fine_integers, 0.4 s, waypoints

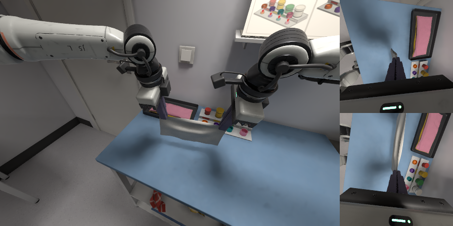R 470 -130 177, 28 5 -96, 95 -12 28, 2. L 496 83 177, 26 -12 -96, 95 -12 27, 2. Base. Head 8 40. Camera 154 12 479, 76 11 -64, 14 -99 0
46975,-13034,17652,22071,19786,3689,226,49634,8261,17747,21663,18867,1685,220,0,0,0,1378,6960

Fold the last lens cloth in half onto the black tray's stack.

49601,-7001,17928,22536,18587,3925,499,53938,13990,18018,22083,17776,1927,470,-1,0,-2,1377,6961
